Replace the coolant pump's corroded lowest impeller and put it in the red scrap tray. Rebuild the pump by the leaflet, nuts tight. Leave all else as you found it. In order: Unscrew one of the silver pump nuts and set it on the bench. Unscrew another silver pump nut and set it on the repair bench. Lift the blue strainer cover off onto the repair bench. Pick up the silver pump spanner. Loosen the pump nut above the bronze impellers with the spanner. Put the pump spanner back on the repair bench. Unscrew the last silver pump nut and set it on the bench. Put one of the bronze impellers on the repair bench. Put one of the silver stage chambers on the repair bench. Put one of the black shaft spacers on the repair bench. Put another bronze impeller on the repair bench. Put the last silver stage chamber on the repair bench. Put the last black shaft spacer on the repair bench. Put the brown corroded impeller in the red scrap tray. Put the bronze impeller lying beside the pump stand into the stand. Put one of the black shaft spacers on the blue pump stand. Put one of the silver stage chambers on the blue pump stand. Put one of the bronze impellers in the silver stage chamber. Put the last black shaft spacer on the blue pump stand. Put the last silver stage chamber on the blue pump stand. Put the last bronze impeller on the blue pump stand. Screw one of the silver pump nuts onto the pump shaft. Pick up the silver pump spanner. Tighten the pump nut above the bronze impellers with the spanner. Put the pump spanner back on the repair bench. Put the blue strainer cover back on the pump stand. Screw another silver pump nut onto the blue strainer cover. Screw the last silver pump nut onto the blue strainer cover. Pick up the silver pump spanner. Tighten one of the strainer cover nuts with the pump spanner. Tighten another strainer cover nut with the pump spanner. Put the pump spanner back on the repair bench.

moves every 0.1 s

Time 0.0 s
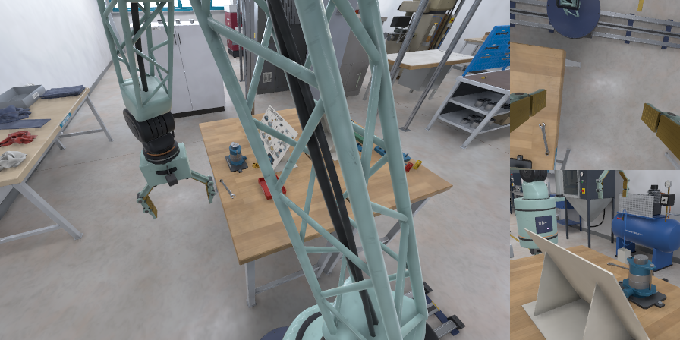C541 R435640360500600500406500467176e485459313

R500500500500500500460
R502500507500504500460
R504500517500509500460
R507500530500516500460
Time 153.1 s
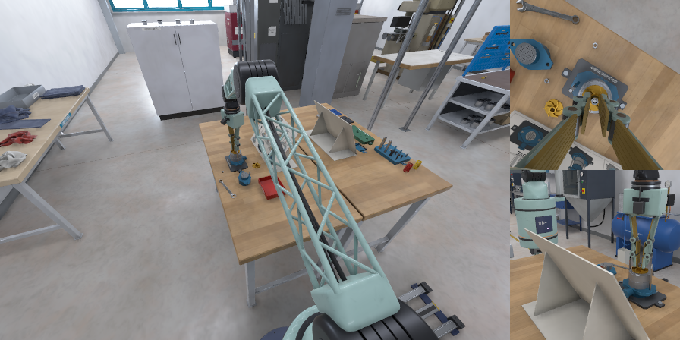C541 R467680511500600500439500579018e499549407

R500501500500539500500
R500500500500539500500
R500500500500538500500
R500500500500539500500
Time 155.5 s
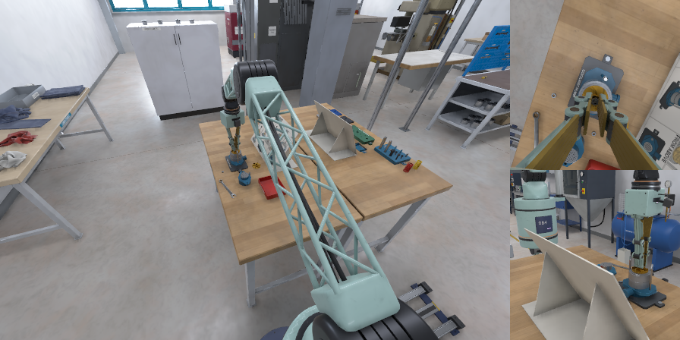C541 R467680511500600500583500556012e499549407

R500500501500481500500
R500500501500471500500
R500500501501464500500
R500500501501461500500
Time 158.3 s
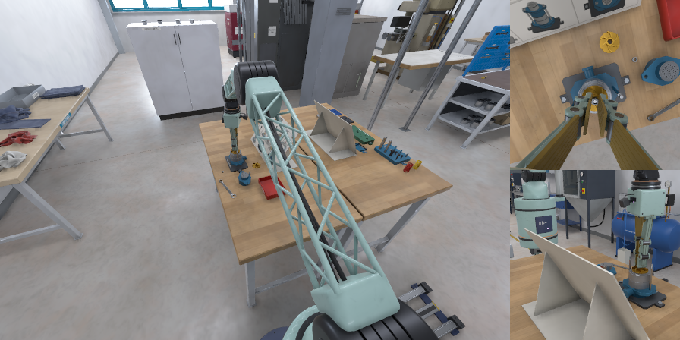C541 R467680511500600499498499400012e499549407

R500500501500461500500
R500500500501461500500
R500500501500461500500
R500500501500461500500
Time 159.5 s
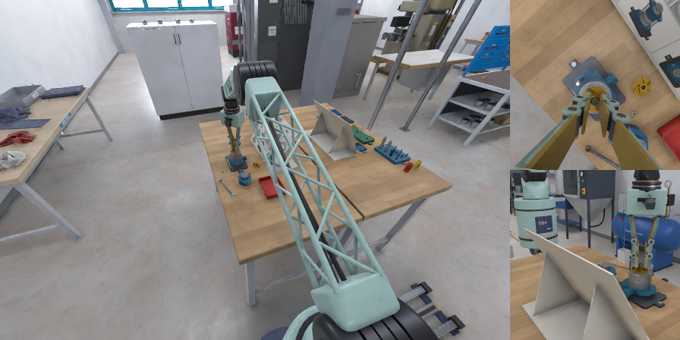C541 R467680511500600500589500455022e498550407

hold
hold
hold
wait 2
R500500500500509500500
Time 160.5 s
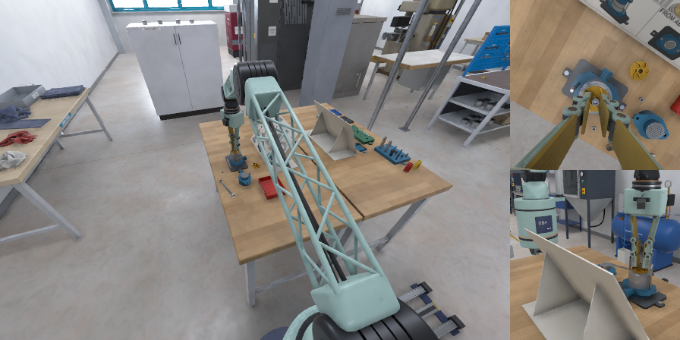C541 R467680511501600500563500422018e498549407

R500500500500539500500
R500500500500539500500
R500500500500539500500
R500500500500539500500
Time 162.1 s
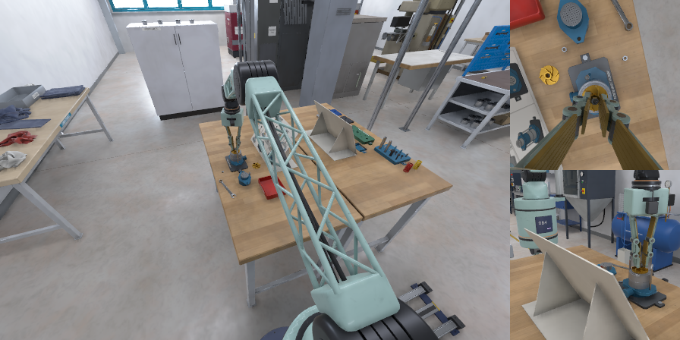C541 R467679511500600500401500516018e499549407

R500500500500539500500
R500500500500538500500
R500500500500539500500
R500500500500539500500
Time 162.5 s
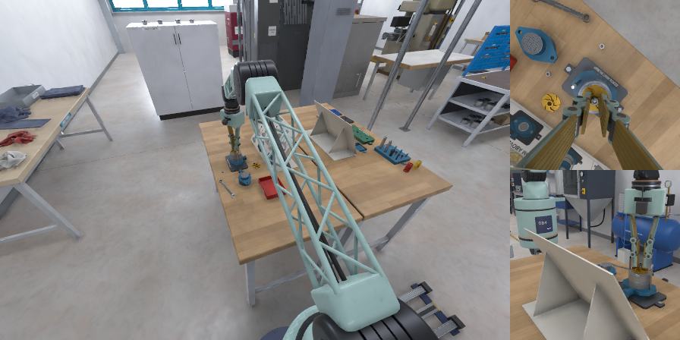C541 R467679511500600500428500569018e499549407

R500500500501539500500
R500500500500539500500
R500499500500539500500
R500500501500539500500
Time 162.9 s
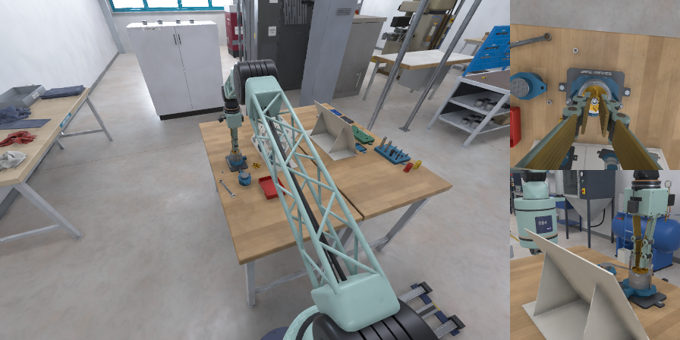C541 R467679511500600500480500598018e499549407

R500500500500539500500
R500500500500538500500
R500500500500538500500
R500500500500539500500
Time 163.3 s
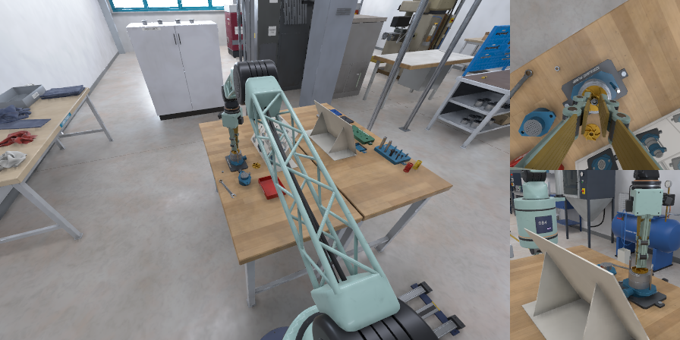C541 R467679511500600500539500592018e499549407

R500500500500540500500
R500500500500536500500
R500500500500527500500
R500500500500517500500
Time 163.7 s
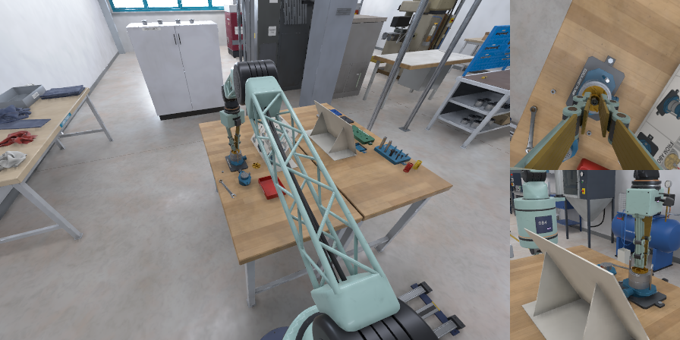C541 R467679511500600500580500560018e499549407

hold
R500500499500501500491
hold
R500500500
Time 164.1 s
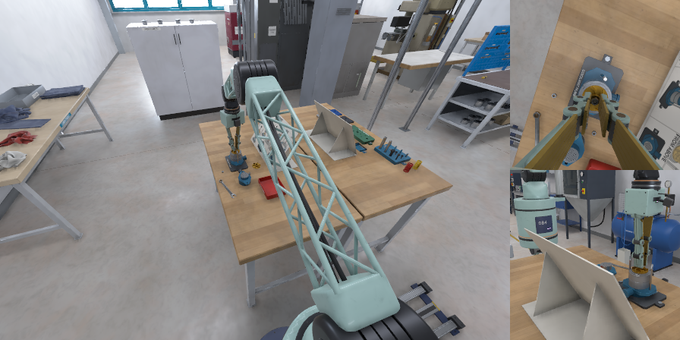C541 R467679511500600500584500555013e499549407

hold
hold
R500500501500500500496
hold
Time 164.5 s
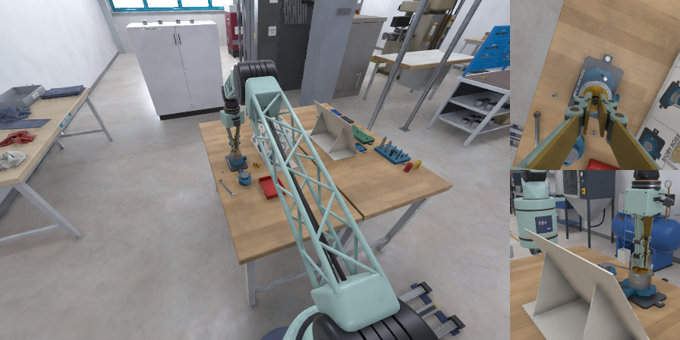C541 R467679511500600500584500555012e499549407

hold
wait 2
R500500501501491500500
R500500501501481500500
R500500501500471500500
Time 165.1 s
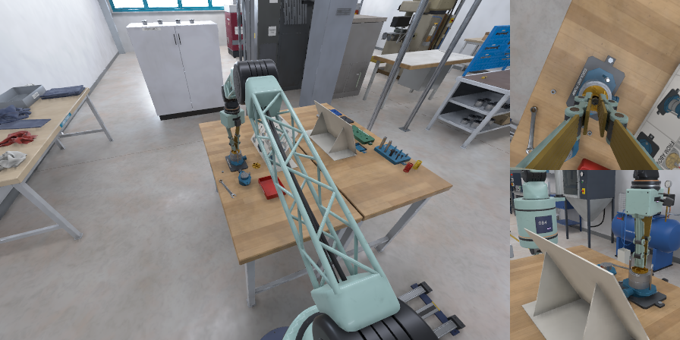C541 R467679511500600500575500566012e499549407

R500500501500464500500
R500500501500460500500
R500500501501459500500
R500500501500459500500
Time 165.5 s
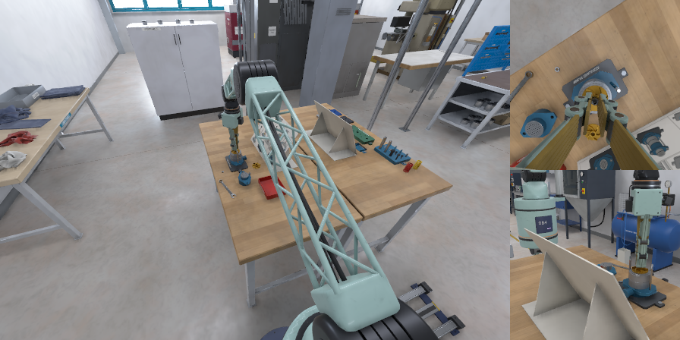C541 R467679511500600500526500596012e499549407

R500500501500459500500
R500500501500459500500
R500500501501459500500
R500500501501460500500
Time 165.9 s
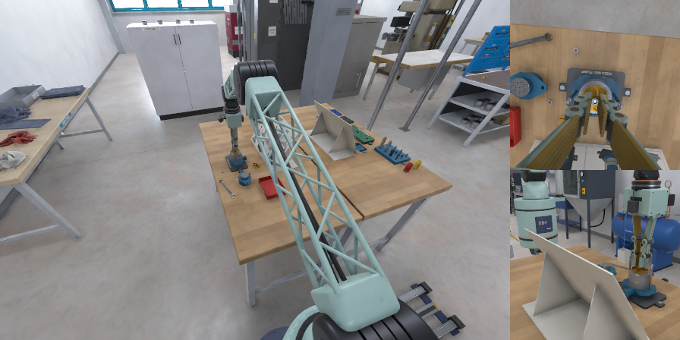C541 R467679511500600500465500594012e499549407

R500500501500460500500
R500500501500459500500
R500500501500459500500
R500500501501459500500
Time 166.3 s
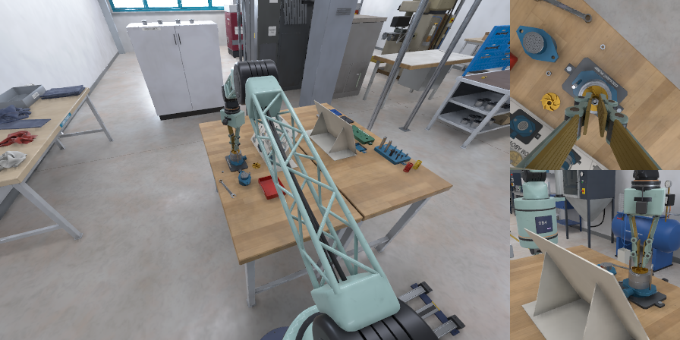C541 R467679511500600500417500556012e499549407

R500500501500459500500
R500500501500459500500
R500500501500460500500
R500500501501460500500
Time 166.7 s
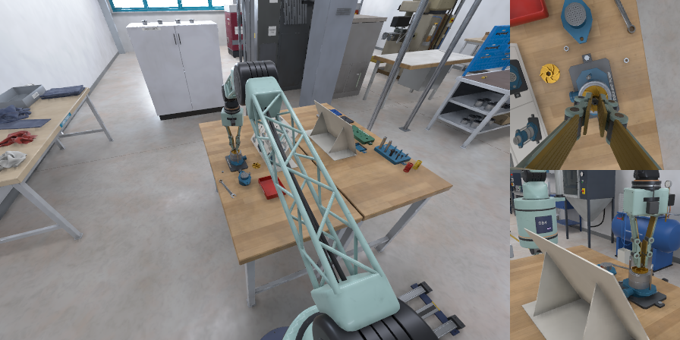C541 R467679511500600499400500496012e499550407

R500500501501459500500
R500500501500459500500
R500500501500460500500
R500500501501460500500
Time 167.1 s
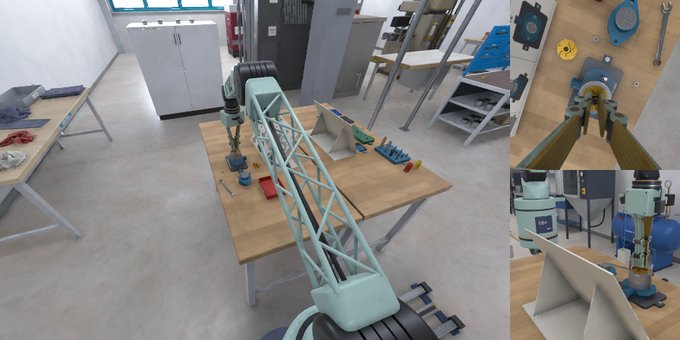C541 R467679511500600499421499439012e499550407

R500500500501459501500
R500500501500459500500
R500500501500459500500
R500500501500460500500
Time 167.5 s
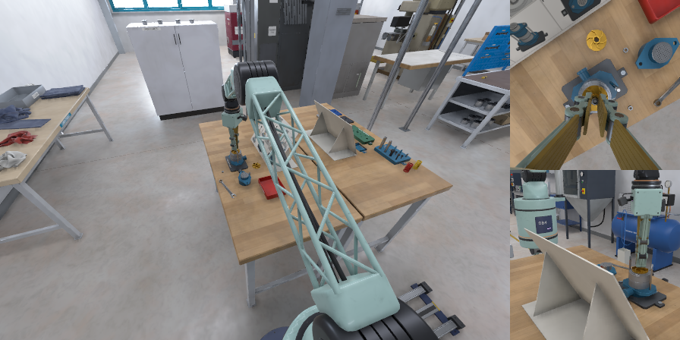C541 R467679511500600499473499404012e499549407

R500500501501460500500
R500500501500460500500
R500500501500460500500
R500500501500460500500
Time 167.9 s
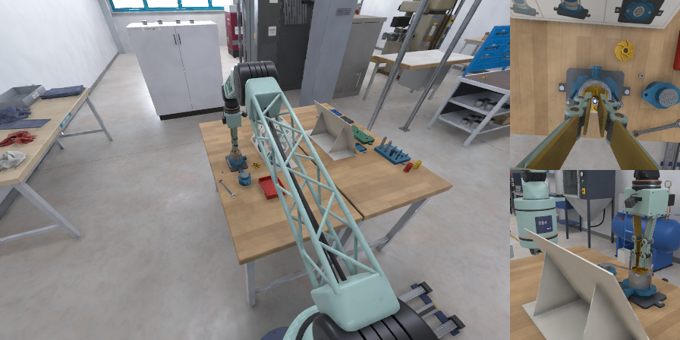C541 R467679511500600499526499403012e499550407

R500500500501467500500
R500500500501478500500
R500500500500488500500
hold
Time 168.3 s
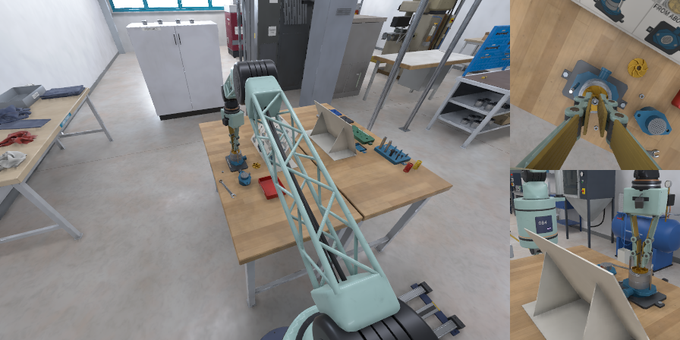C541 R467679511500600500565500424012e499549407

R500501500500499500500
hold
R500500500
R500494500
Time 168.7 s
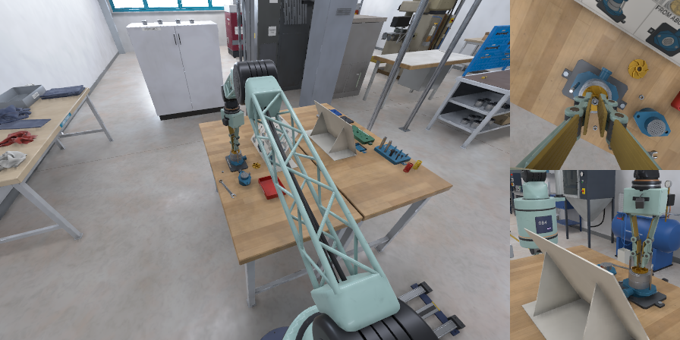C541 R467679511500600500566500425012e499549407

R500485500
R499479498500502500500
R498481493500505500500
R496486481499514500500
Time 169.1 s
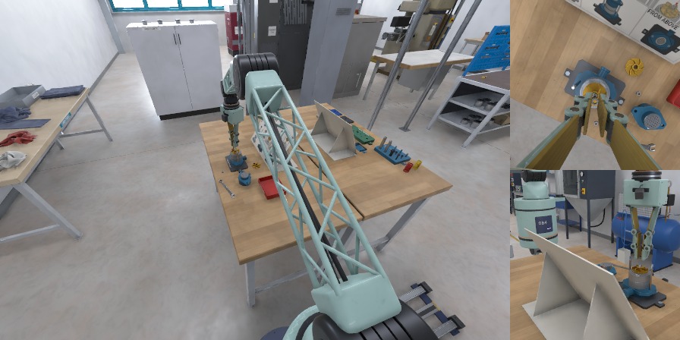C541 R467673510500600500564500423012e499543405

R493491468499524500500
R489496459499530500500
R488503455499533499500
R489513456498533499500
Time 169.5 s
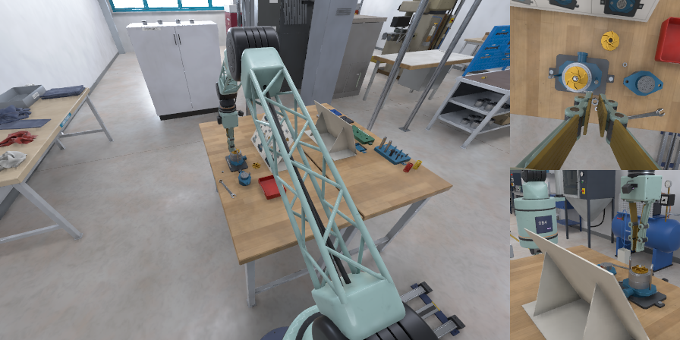C541 R463671493500600501524502403012e496526396

R490522459498530500500
R491532466498525500500
R494539473498520500500
R495544481498514500500
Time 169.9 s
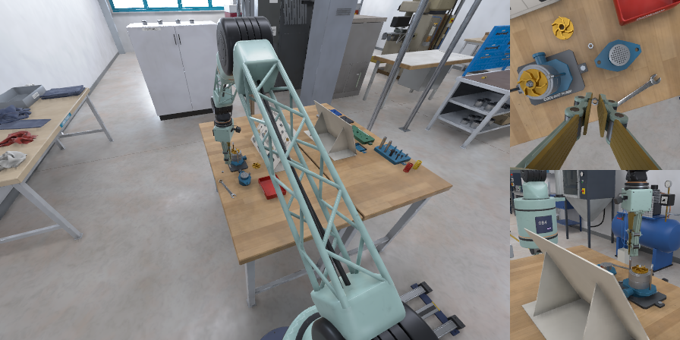C541 R459684478501600500485500401012e491524393

R497546487499509501500
R498544492500506501500
R499539496
R500528499501501500500
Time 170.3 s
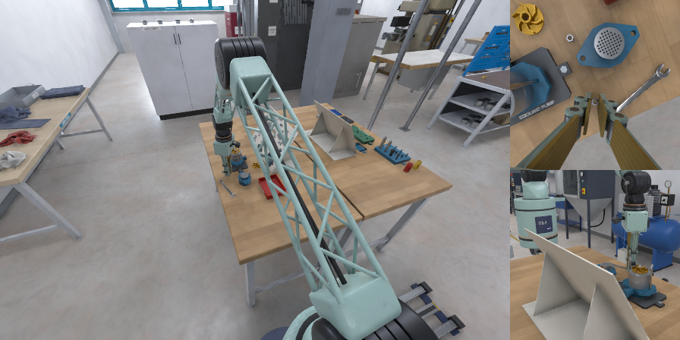C541 R458703474500600499475499403012e488535397

R500518500
R500509500
hold
hold
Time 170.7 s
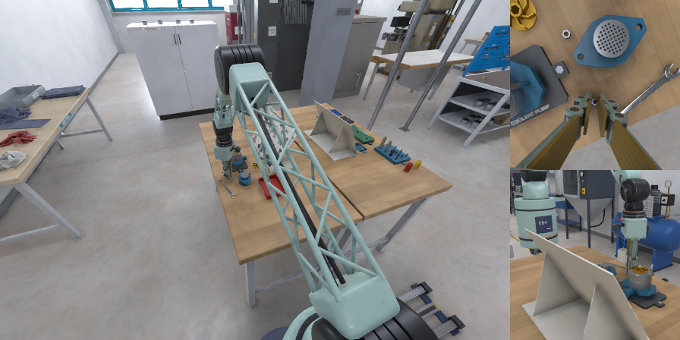C541 R458708474500600500475500403012e488538399

R500501500500500500510
hold
hold
hold
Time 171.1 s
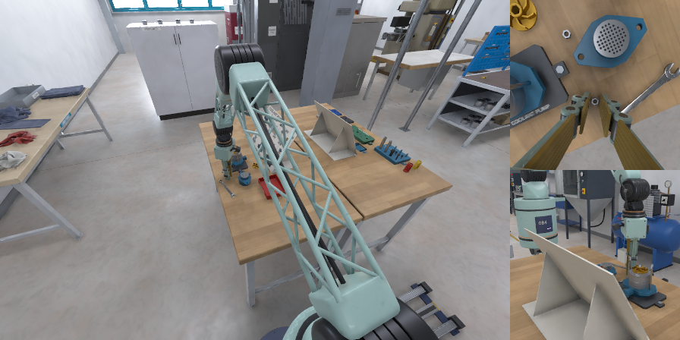C541 R458708474500600500475500403022e488538399

R500498500
R500488500
R500473500
R501458499
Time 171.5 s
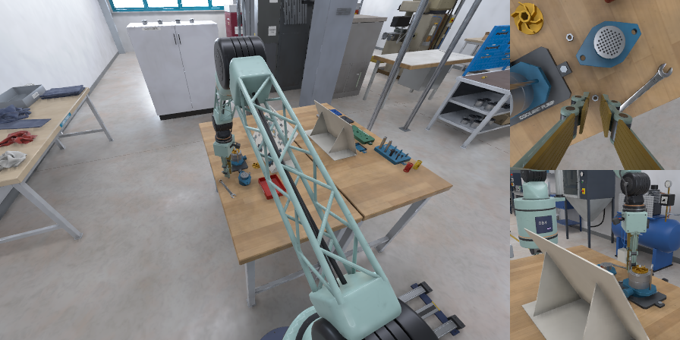C541 R458700474500600500475500403023e488533397

R501450501499502500500
R502447507499507500500
R503450515499514500500
R506459525499525500500
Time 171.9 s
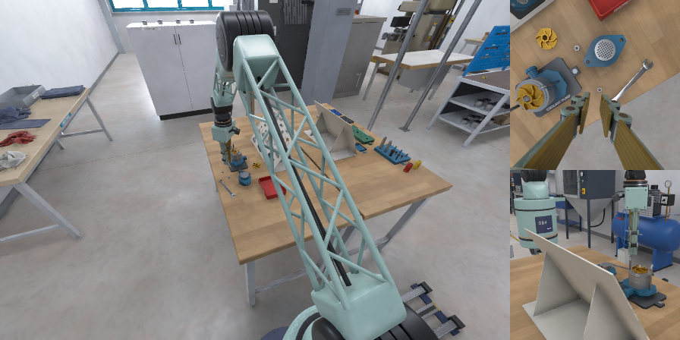C541 R459677478499600501459501409023e492520391

R508469534498535500540
R510481540498540500540
R511490543499543500540
R511496544500544500539
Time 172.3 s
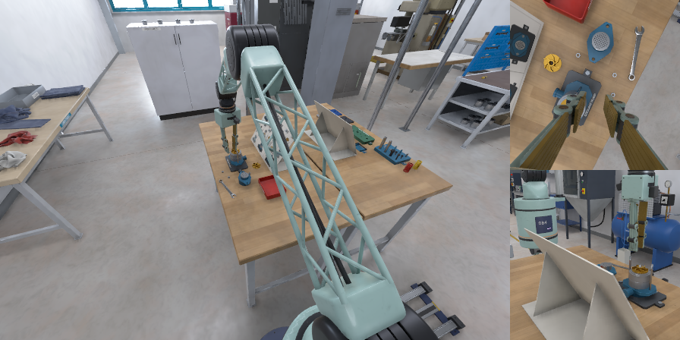C541 R463669496499600499414499449046e496527396

R510502542501542499500
R509509537502537499500
R507514530502529500500
R504518518502518500500
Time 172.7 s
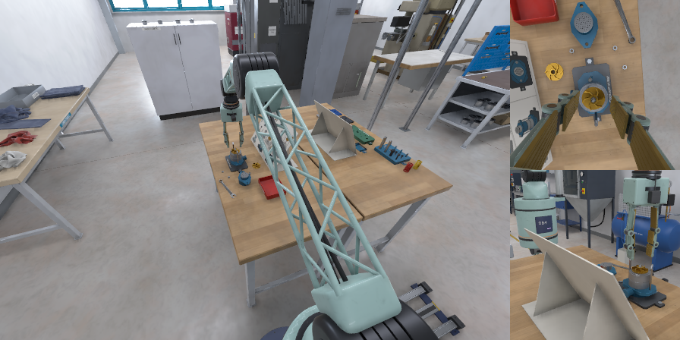C541 R467673510500600498400500497065e499544405

R502517509502509500500
R500511503
hold
R500500500
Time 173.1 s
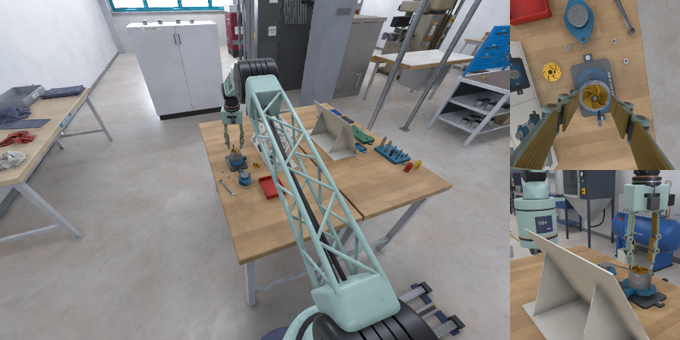C541 R467676511500600500400500501065e499548407

hold
hold
R500507500
R500514500500501500500
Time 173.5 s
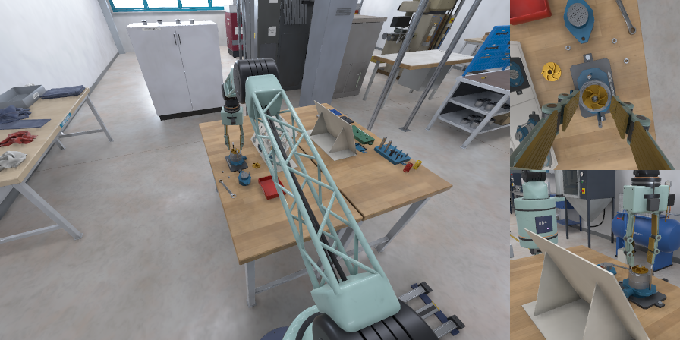C541 R467678511500600500400500501065e499548407

R500517500
R500512500
R500506500
hold
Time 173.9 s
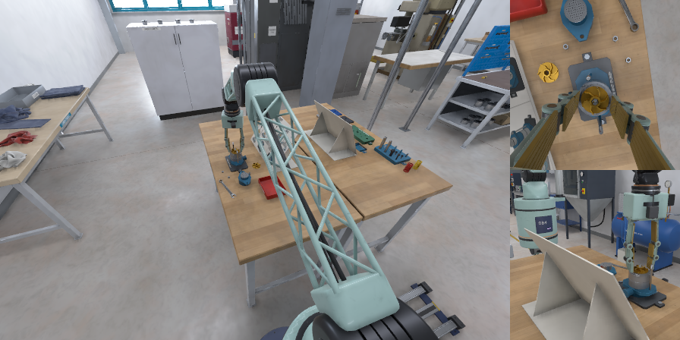C541 R467683511500600500400500502065e499551407

hold
R500499500500500500478
R500500500
hold
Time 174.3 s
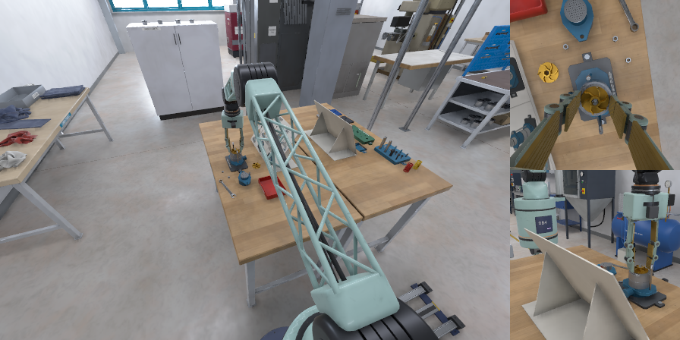C541 R467683511500600500400500502053e499551408

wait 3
R500500500500500500491
hold
hold
R500490500
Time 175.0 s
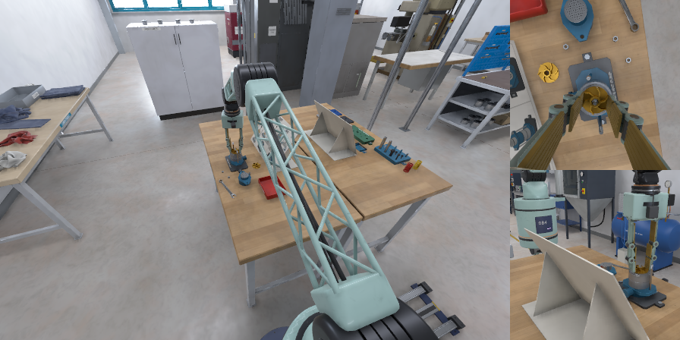C541 R467682511500600500400500502049e499551407

R500479500
R500472499
R501474498
R504480490
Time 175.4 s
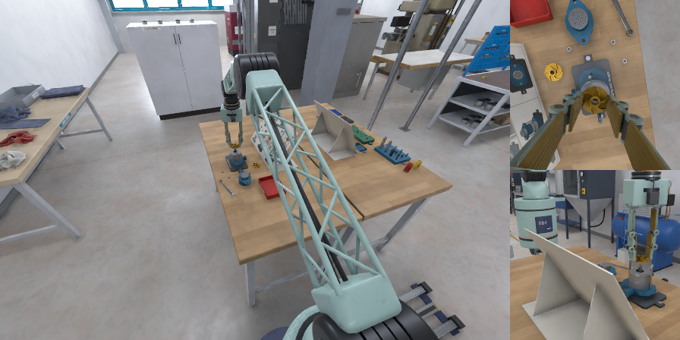C541 R468672510500600500400500502049e499544405

R508486480
R512492468
R515494457
R517496451
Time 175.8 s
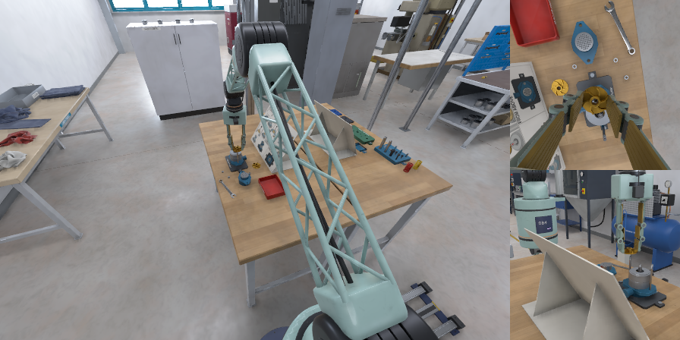C541 R473669495499600502400499502049e502526398

R518497451
R518500451
R518503451
R518506451
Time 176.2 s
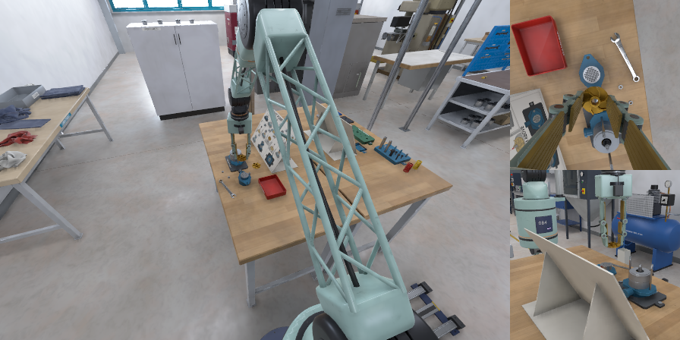C541 R481669473499600502400499502049e506508387

R518510452
R517515453
R516520455
R515527458
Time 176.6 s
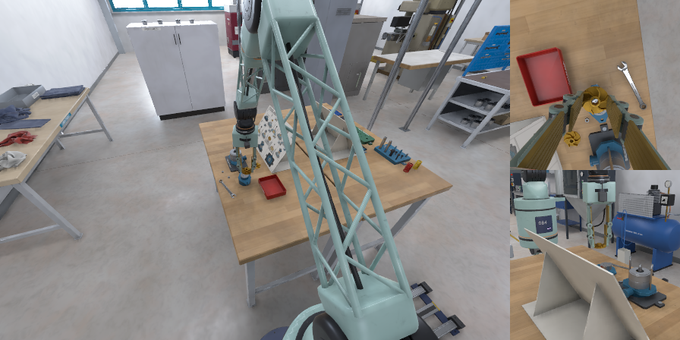C541 R488677453499600502400499502049e508500382

R513533463
R510540471
R508545478
R505545487
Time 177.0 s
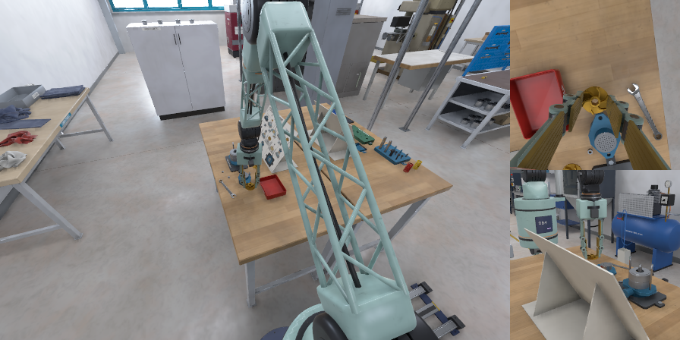C541 R492695440500600500400500502049e508505386

R502539493
R501528497
R500517499
R500507500
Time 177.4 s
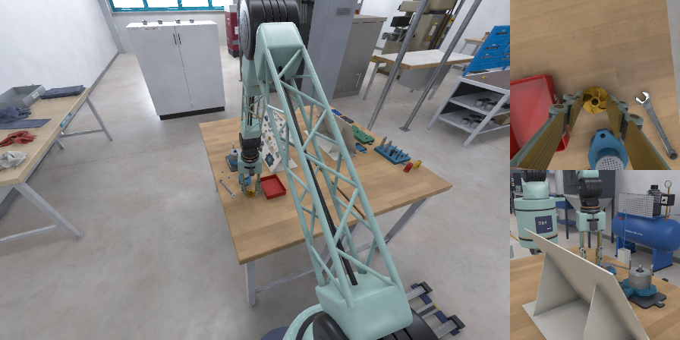C541 R493706439500600500400500502049e506515392

hold
hold
R500500500500500500513
hold
hold
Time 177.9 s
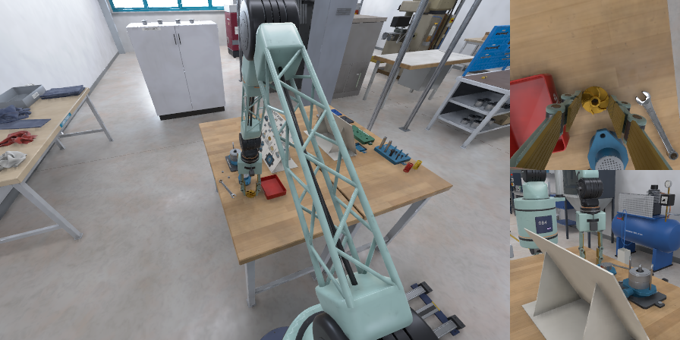C541 R493706440500600500400500502062e506515392

hold
R500498500
R500489500
R500478500
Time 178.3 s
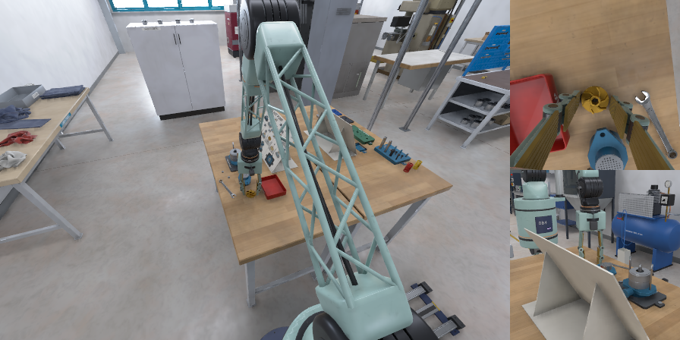C541 R493705439500600500400500502062e506513391

R499464502
R497455507500499500500
R494452516499498500500
R491456527499496500500
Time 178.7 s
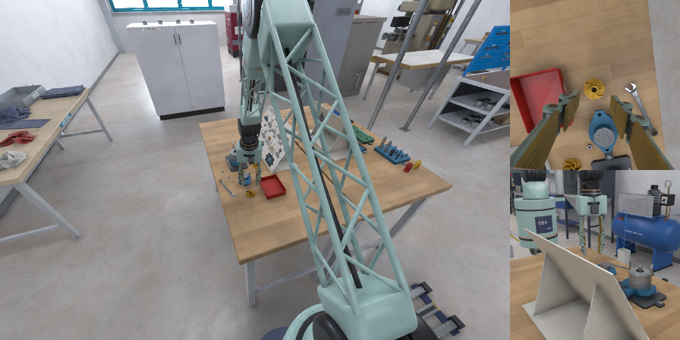C541 R491686443500600501400500501062e508501383

R487465536499495500500
R485472541499494500528
R483480546500493500500
R483486549500493500500
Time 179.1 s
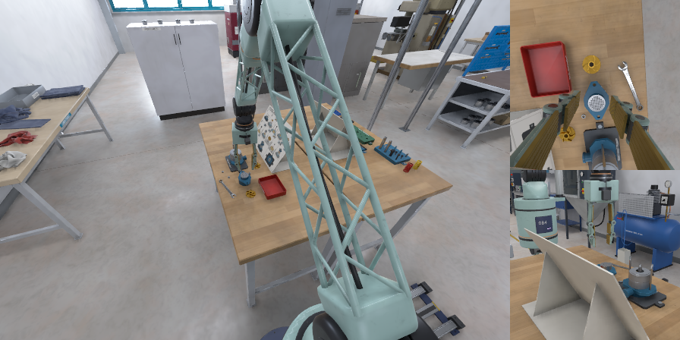C541 R485673460500600499400500492063e508502383

R482490551501493500500
R482494551501493500500
R482497551502493501500
R481500552502493501500
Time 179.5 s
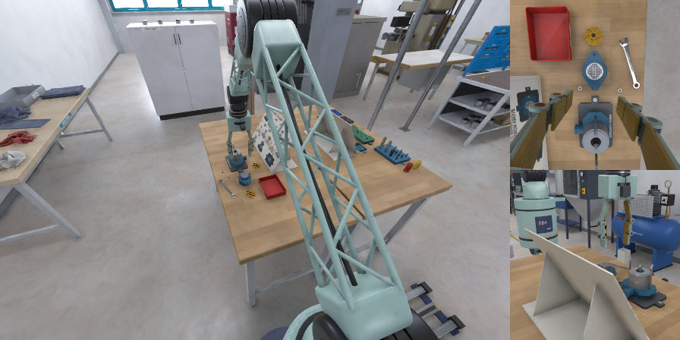C541 R478669482500600498402500481090e504515392

R482502552502493501500
R482505551503493501500
R484508548503493501500
R485512542503494501500
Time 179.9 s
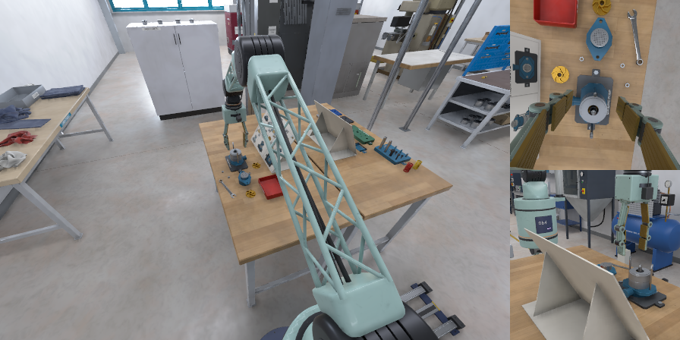C541 R470670503500600498405499470090e501536402

R490518528503496501500
R495522514
R499521505
R500519503
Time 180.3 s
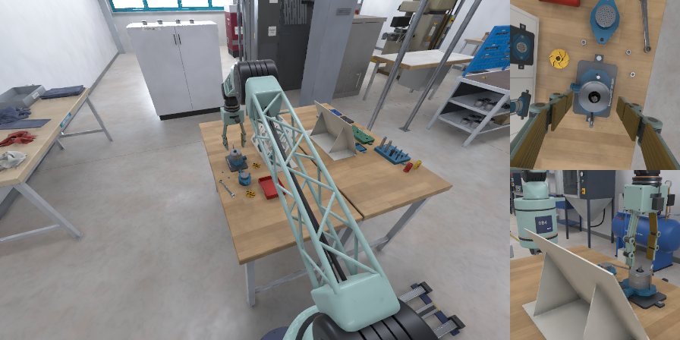C541 R467678511500600499406499467090e499549407

R500513501
R500504500501500500500
R500500500
hold
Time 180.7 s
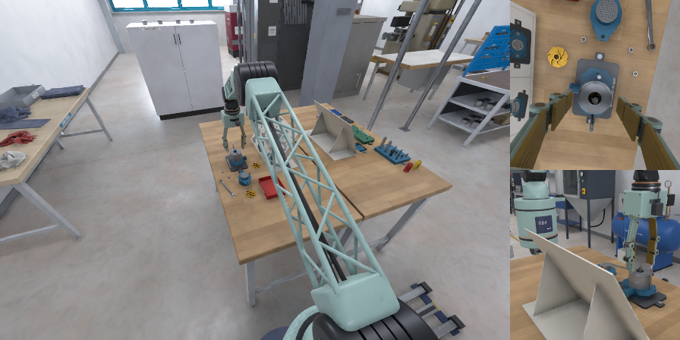C541 R467681511500600500406500467090e499550407

R500502500
R500510500
R500519500
R500521501
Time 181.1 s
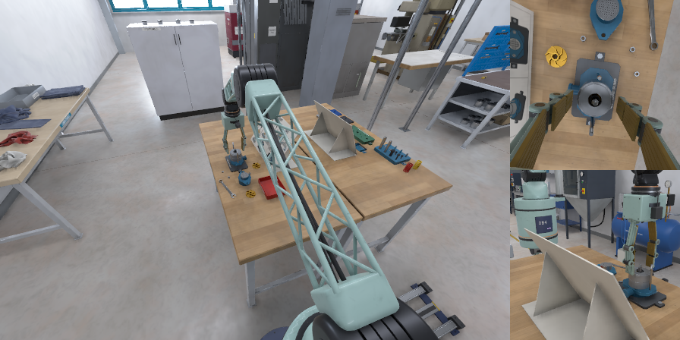C541 R467685511500600500406500467090e499553408

R500515500
R500507500
hold
hold
